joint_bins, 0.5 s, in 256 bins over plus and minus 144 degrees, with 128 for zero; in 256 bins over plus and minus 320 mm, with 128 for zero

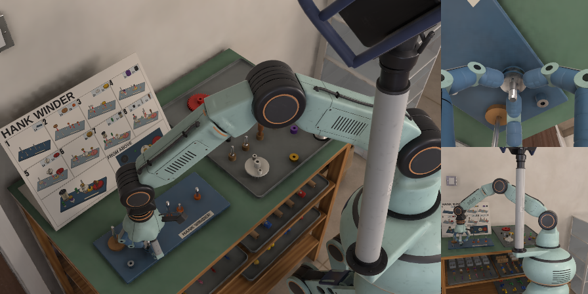R joints -59 51 74 -10 51 -48, 287 529 36, 0 -1 -100, -39 92 -1, 24, tips 0 -21 132, 17 9 132, -17 9 132. Torso joints 252. Base. Camera -310 821 1162, 49 -43 -76, -66 -75 0

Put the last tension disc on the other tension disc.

128 128 128 128 128 128 48 128 125 129 131 130 129 125 130 129 128 128 128 128
